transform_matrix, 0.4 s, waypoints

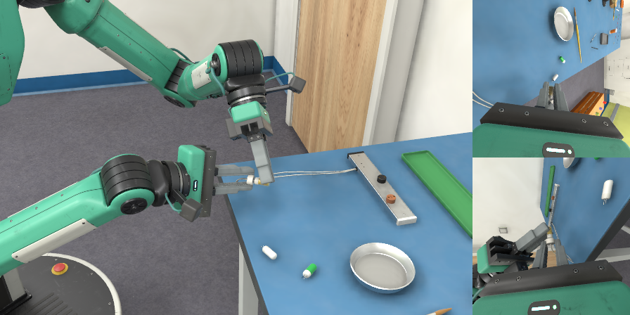R 564 280 85, 38 89 -27, 16 -35 -92, 16. L 596 300 93, 60 -34 -73, 33 -72 61, 11. Camera 1003 -266 610, -53 63 -57, 76 64 0
right matrix: 0.911 0.160 0.380 0.564 -0.308 -0.349 0.885 0.280 0.274 -0.924 -0.269 0.085; gripper: 0.016
left matrix: 0.731 0.331 0.597 0.596 0.604 -0.721 -0.339 0.300 0.318 0.608 -0.727 0.093; gripper: 0.011

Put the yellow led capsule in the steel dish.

right matrix: 0.913 0.162 0.374 0.562 -0.303 -0.344 0.889 0.279 0.273 -0.925 -0.265 0.085; gripper: 0.010
left matrix: 0.727 0.326 0.604 0.610 0.602 -0.726 -0.332 0.307 0.331 0.605 -0.724 0.093; gripper: 0.008
